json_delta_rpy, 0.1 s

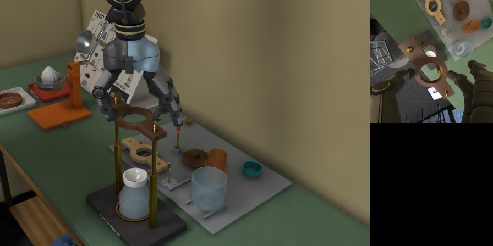R 554 0 311, 4 -1 -100, 98 -21 4, 77, tips 0 -52 176, 30 95 176, 0 49 178, -30 95 177. Base. Camera 448 -808 771, 23 83 -51, 97 -23 6

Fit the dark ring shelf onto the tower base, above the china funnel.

{"arm": {"position": {"x": 0.0, "y": 0.3, "z": -10.7}, "grip": 0.41}}
